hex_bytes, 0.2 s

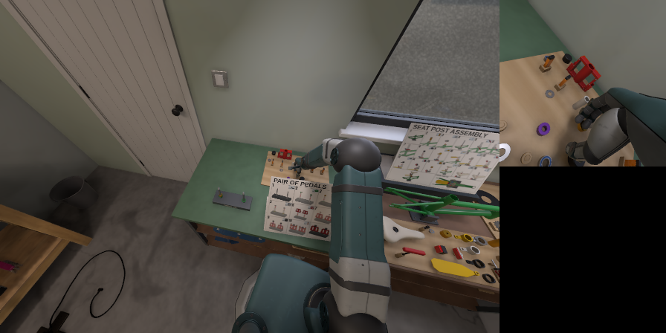R 277 792 574, 3 99 -10, 8 10 99, 32, tips 15 23 124, 24 71 126, 7 70 124. Base. Head 25 52. Camera 858, 0 79 62, 100 0 0

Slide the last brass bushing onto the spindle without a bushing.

83B78E8D38317F47DDA8C80080080080080080080080080E800800800800800
